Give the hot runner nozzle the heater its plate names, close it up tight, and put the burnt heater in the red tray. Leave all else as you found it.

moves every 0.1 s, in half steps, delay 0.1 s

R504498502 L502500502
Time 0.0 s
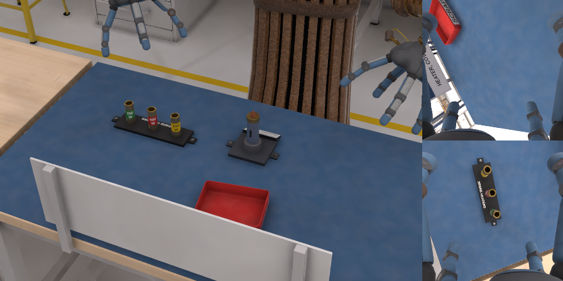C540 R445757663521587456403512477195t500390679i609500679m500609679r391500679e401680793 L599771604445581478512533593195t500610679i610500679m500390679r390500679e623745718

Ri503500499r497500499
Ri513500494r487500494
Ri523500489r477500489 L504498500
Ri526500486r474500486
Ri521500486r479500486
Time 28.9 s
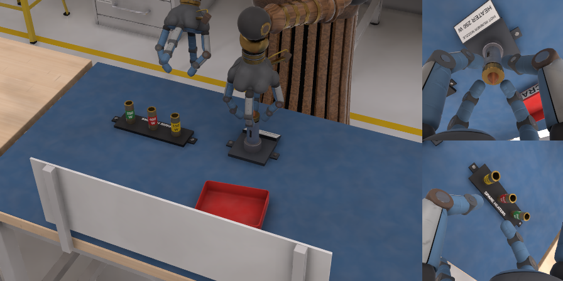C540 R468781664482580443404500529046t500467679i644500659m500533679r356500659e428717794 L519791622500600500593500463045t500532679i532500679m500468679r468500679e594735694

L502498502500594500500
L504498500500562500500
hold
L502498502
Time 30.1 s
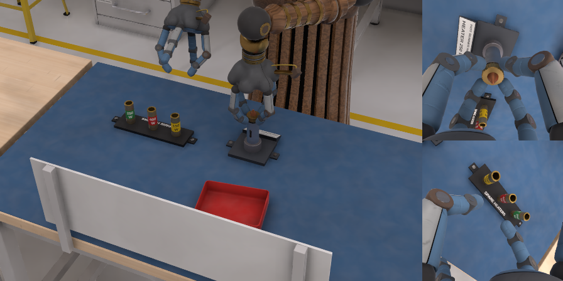C540 R468781664482580443404500529046t500467679i644500659m500533679r356500659e428717794 L519791622500600500559500420034t500527679i527500679m500474679r473500679e595734692

Lt500489494i483500491m500516491r517500491
Lt500477486i466500478m500533479r533500478
Lt500468479i455500465m500544467r545500466
L502496502500496500500r543501467
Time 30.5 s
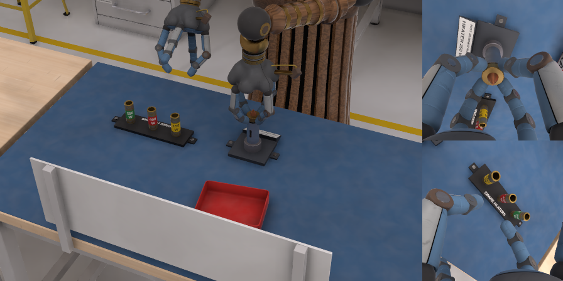C540 R468781663482580443404500529046t500467679i644500659m500533679r356500659e428717794 L519791622500600500559500419029t500525678i524499679m499476678r476500678e595734692

L502496502500462500500t500470480i457501467m501542468r543500468
L502496500500422502500i457502468
L502494500500404502500
L502494502500404500500
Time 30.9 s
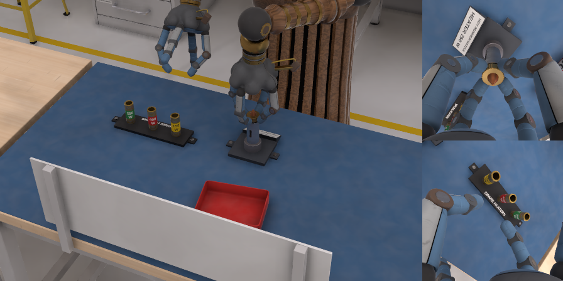C540 R468781664482580443404500529046t500467679i644500659m500533679r356500659e428717794 L519791622500600500586500449028t500524678i524499678m499477678r476501678e594734693

L502496502500404500500
L502496502500404500500
L502494502500404500500
L502494502500404500500
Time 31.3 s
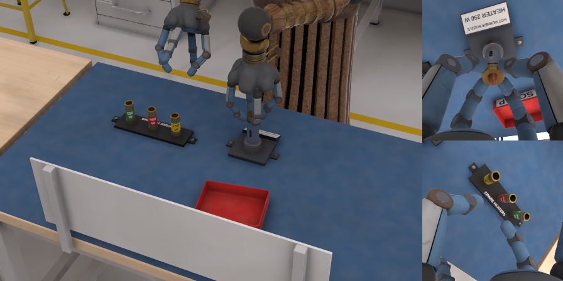C540 R468781663482580443404500529046t500467679i644500659m500533679r356500659e428717794 L519791622500600500595500530028t500524678i524499678m498477678r476501678e591735697

L502496502500406500500
L504494502500406500500m503542469r543498468
L504494502500404500500
L502494502500404500500
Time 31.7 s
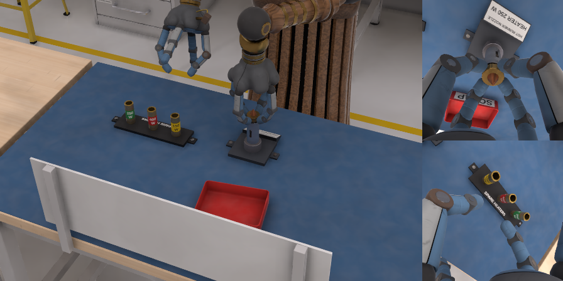C540 R468781663482580443404500529046t500467679i644500659m500533679r356500659e428717794 L519791622500600500558500581028t500524677i524499678m499477678r476500678e589735698

L502494502500404500500
L502494502500406502500i458503468m503542468
L502494502500406502500
L502494502500404500500
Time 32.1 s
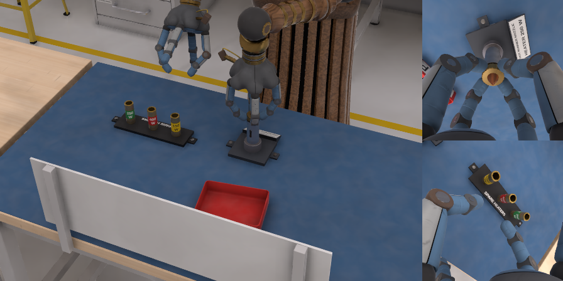C540 R468781663482580443404500529046t500467679i644500659m500533679r356500659e428717794 L519791622500600500479500598028t500524677i524500678m499477678r476500678e586735701

L502494502500404500500
L502494502500404500500
L502494502500406500500
L502494502498406500500
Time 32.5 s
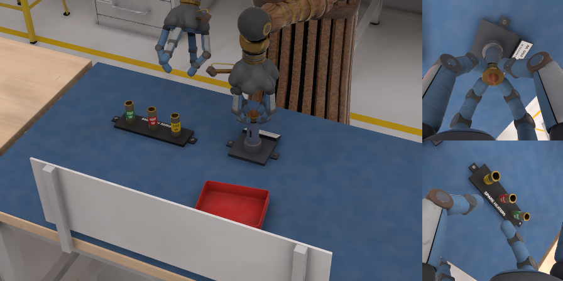C540 R468781663482580443404500529046t500467679i644500659m500533679r356500659e428717794 L519791622500600501418500558028t500524677i524500678m499477678r476500678e583735703

L500494502498404500500
L500494502500404502500
L500494502500406502500
L500494502500406500500
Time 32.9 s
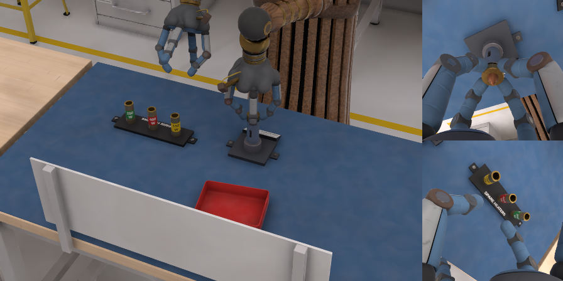C540 R468781664482580443404500529046t500467679i644500659m500533679r356500659e428717794 L519791622500600500400500496028t500524677i524500678m500476678r476500678e581735704

L500494502500404500500
L500494502498404500500
L500494502498430500500
L500494502500470500500
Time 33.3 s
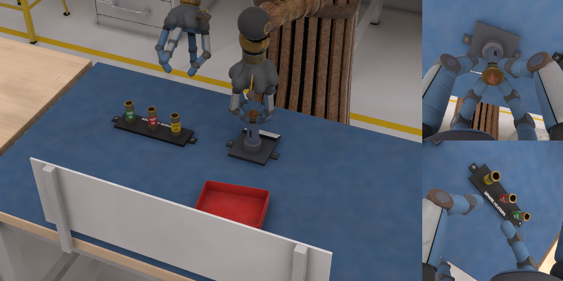C540 R468781664482580443404500529046t500467679i644500659m500533679r356500659e428717794 L519791622500600500430500429028t500524677i524500678m500476678r476500678e578735707

hold
hold
Lt500479488i468502480m501532480r532499480
L502494502500504502500t500494497i490501495m500510495r510500495
L502496500500508502500t500501500i501500500m500499500r499500500
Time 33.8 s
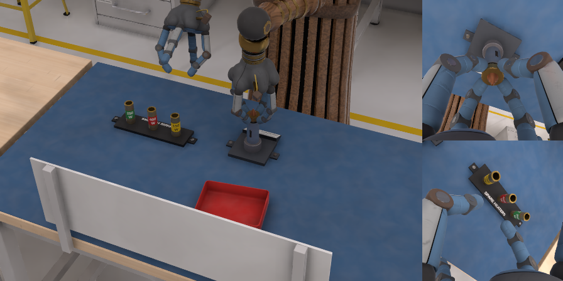C540 R468781663482580443404500529046t500467679i644500659m500533679r356500659e428717794 L519791622500600500432500427028t500525678i525500678m500476678r476500678e578735707

L500496500500512500500t500501500
L502496502500526500500t500502499i501501499m501499499r499500499
L502498500500542500500i501501499m500499499r498500499
L502500500500566502500t500504500i502501499m500497499r496500500
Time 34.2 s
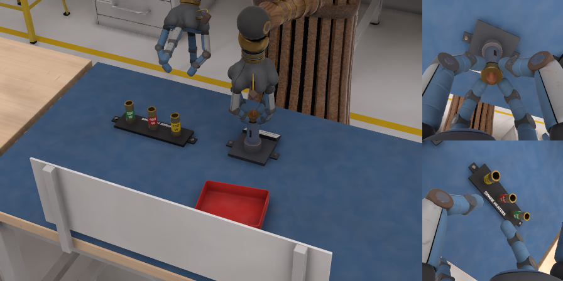C540 R468781664482580443404500529046t500467679i644500659m500533679r356500659e428717794 L519790622500600500421500438034t500527677i528500679m500473678r474500678e578735706

L504498502500586502500t500502500
L506498503498594500500i502500499
L504498500500596500500i502500500m501498500r498500500
L502500500500596500500t500502501i502500501m500498501r498500501
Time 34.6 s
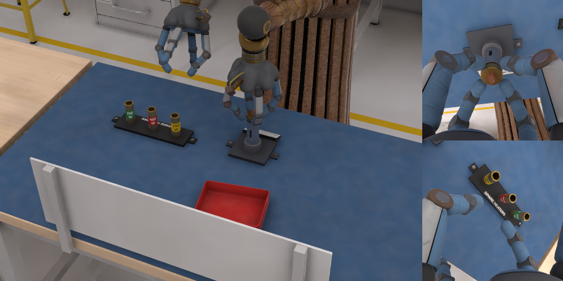C540 R468781663482580443404500529046t500467679i644500659m500533679r356500659e428717794 L519790622500600500400500490039t500529677i529501678m500471678r471500678e581735705

L502498500500594500500m500498501r498500501
L504498502500594500500i501500501r498500501
L504498502500596502500t500502501
L504500502500596500500
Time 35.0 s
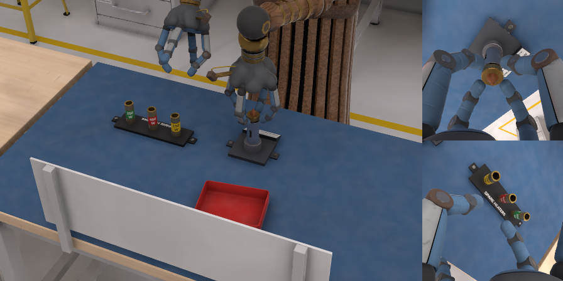C540 R468781664482580443404500529046t500467679i644500659m500533679r356500659e428717794 L519790622500600500420500560042t500531678i532500679m500469678r469500679e583735703

L502498500500594500500i501500500
L502498500502594500500
L502498500502596500500
L502498500500596500500
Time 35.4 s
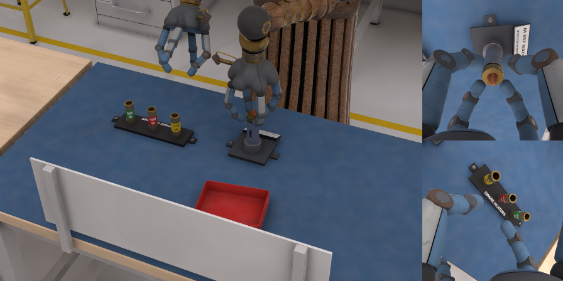C540 R468781664482580443404500529046t500467679i644500659m500533679r356500659e428717794 L519790622500600500482500598044t500532679i532500679m500469679r468500679e586735701

L504498502500594500500
L504498502500594500500
L504498502500594502500
L502498500500594502500
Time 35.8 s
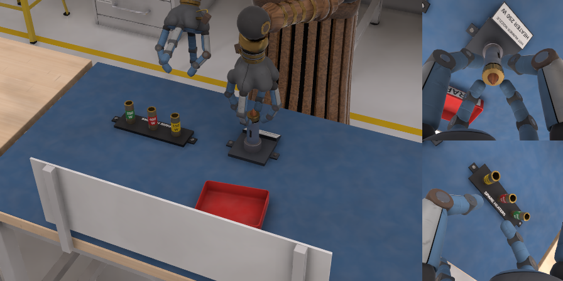C540 R468781664482580443404500529046t500467679i644500659m500533679r356500659e428717794 L519790622500600500553500585044t500532679i533500679m500469679r468500679e588735699

L502498500500596500500
L504498500500596500500
L504500502500594500500
L502498502500594500500
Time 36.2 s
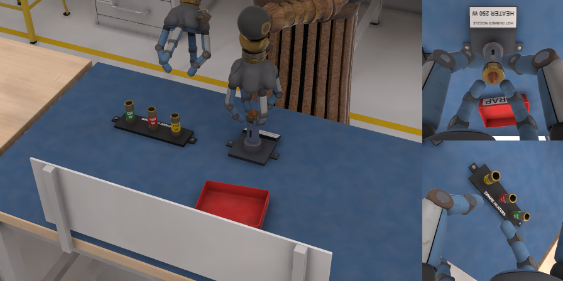C540 R468781664482580443404500529046t500467679i644500659m500533679r356500659e428717794 L519790622500600500598500518044t500532679i533500679m500469679r468500679e591735696

L504498502500596500500
L504498502500596500500
L502498502500596500500
L502498500500594500500
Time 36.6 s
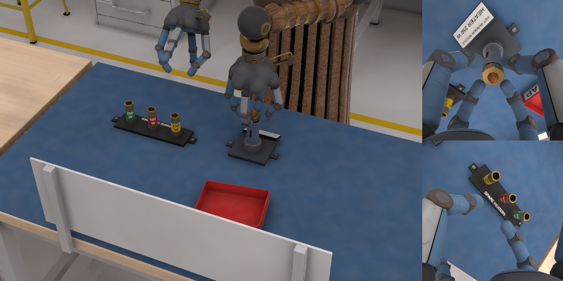C540 R468781664482580443404500529046t500467679i644500659m500533679r356500659e428717794 L519790622500600500589500454044t500532679i533500679m500469679r468500679e593734694

L504498500500560500500
L504498502500520502500
L502498502
L502498502500500500500
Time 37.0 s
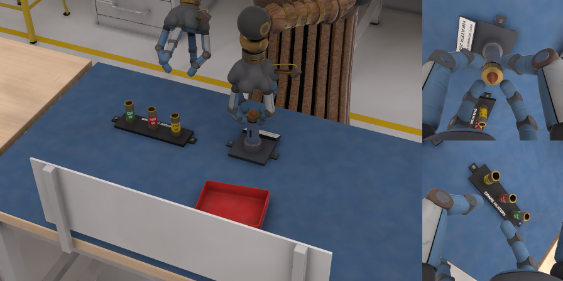C540 R468781663482580443404500529046t500467679i644500659m500533679r356500659e428717794 L519790622500600500559500419044t500532679i533500679m500469679r468500679e595734692

Lt500498500i498500500m500502500r502500500
Lt500495500i495500500m500504500r505500500
Lt500495500m500504500r505500500
Lt500495500i495500500m500505500r505500500
